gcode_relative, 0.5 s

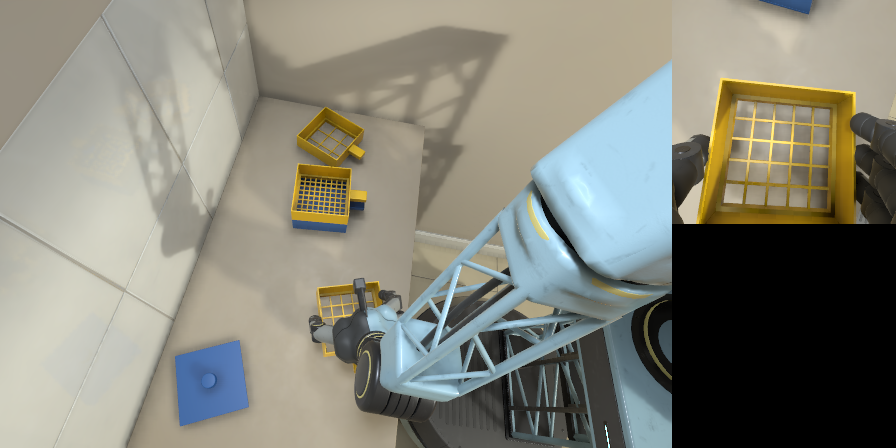R 543 -13 91, 14 -44 -89, -95 -30 0, 126, tips 0 -75 177, 30 67 179, 0 74 178, -30 72 178. Camera 602 145 811, 0 -44 -90, -99 -13 6

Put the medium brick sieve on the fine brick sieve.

G91 G1 X24.3 Y-102.3 Z58.3 A0.3 B-0.1 C28.3 S110.7
M100 (thumb) 0.0 -3.8 -0.3
M100 (index) 0.0 0.2 -0.1
M100 (middle) 0.0 1.6 0.1
M100 (ring) 0.0 0.2 0.5
